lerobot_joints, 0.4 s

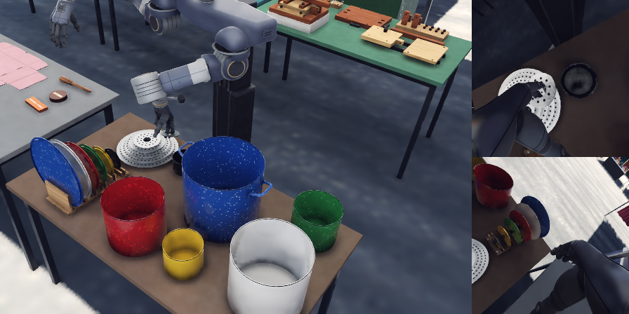R joints 88 97 -65 91 112 -89 -26, 403 -404 521, -12 -8 -99, 81 57 -14, 96, tips 15 -12 123, 21 106 124, 4 106 125, -13 107 122, -28 104 102. L joints -15 81 -121 101 75 -61 -30, 232 -38 183, 51 28 -81, 72 37 58, 96, tips 15 12 123, 25 -130 111, 4 -110 126, -10 -41 67, -21 -39 60. Torso joints 670. Base. Camera 987 1302 1345, -51 -58 -64, -78 63 5
{"right_j1.pos": 88.2, "right_j2.pos": 97.1, "right_j3.pos": -64.6, "right_j4.pos": 90.7, "right_j5.pos": 111.5, "right_j6.pos": -89.3, "right_j7.pos": -26.1, "right_grip.pos": 100, "right_thumb_x.pos": 14.9, "right_thumb_y.pos": -12.0, "right_thumb_z.pos": 123.1, "right_index_x.pos": 21.1, "right_index_y.pos": 105.6, "right_index_z.pos": 124.2, "right_middle_x.pos": 4.0, "right_middle_y.pos": 106.3, "right_middle_z.pos": 125.3, "right_ring_x.pos": -12.5, "right_ring_y.pos": 106.7, "right_ring_z.pos": 121.6, "right_little_x.pos": -28.1, "right_little_y.pos": 104.4, "right_little_z.pos": 102.2, "left_j1.pos": -15.1, "left_j2.pos": 81.3, "left_j3.pos": -121.3, "left_j4.pos": 101.0, "left_j5.pos": 74.9, "left_j6.pos": -60.8, "left_j7.pos": -30.1, "left_grip.pos": 100, "left_thumb_x.pos": 15.1, "left_thumb_y.pos": 12.3, "left_thumb_z.pos": 123.0, "left_index_x.pos": 24.9, "left_index_y.pos": -129.8, "left_index_z.pos": 110.9, "left_middle_x.pos": 3.6, "left_middle_y.pos": -110.2, "left_middle_z.pos": 125.6, "left_ring_x.pos": -10.2, "left_ring_y.pos": -40.8, "left_ring_z.pos": 66.6, "left_little_x.pos": -21.4, "left_little_y.pos": -38.8, "left_little_z.pos": 60.4, "t1.pos": 669.9, "forward.pos": 0.0, "left.pos": 0.0, "turn_left.pos": 0.0}

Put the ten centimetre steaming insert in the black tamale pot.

{"right_j1.pos": 88.2, "right_j2.pos": 97.1, "right_j3.pos": -64.6, "right_j4.pos": 90.7, "right_j5.pos": 111.6, "right_j6.pos": -89.4, "right_j7.pos": -26.1, "right_grip.pos": 100, "right_thumb_x.pos": 14.9, "right_thumb_y.pos": -12.0, "right_thumb_z.pos": 123.1, "right_index_x.pos": 21.1, "right_index_y.pos": 105.6, "right_index_z.pos": 124.2, "right_middle_x.pos": 3.9, "right_middle_y.pos": 106.3, "right_middle_z.pos": 125.3, "right_ring_x.pos": -12.6, "right_ring_y.pos": 106.7, "right_ring_z.pos": 121.6, "right_little_x.pos": -28.2, "right_little_y.pos": 104.3, "right_little_z.pos": 102.2, "left_j1.pos": -13.0, "left_j2.pos": 82.4, "left_j3.pos": -123.1, "left_j4.pos": 103.6, "left_j5.pos": 75.8, "left_j6.pos": -58.5, "left_j7.pos": -47.8, "left_grip.pos": 100, "left_thumb_x.pos": 15.1, "left_thumb_y.pos": 12.0, "left_thumb_z.pos": 123.1, "left_index_x.pos": 32.9, "left_index_y.pos": -133.2, "left_index_z.pos": 107.3, "left_middle_x.pos": -0.2, "left_middle_y.pos": -102.0, "left_middle_z.pos": 125.7, "left_ring_x.pos": -10.3, "left_ring_y.pos": -41.0, "left_ring_z.pos": 66.5, "left_little_x.pos": -21.1, "left_little_y.pos": -38.7, "left_little_z.pos": 60.4, "t1.pos": 669.6, "forward.pos": -0.3, "left.pos": 0.2, "turn_left.pos": 0.0}
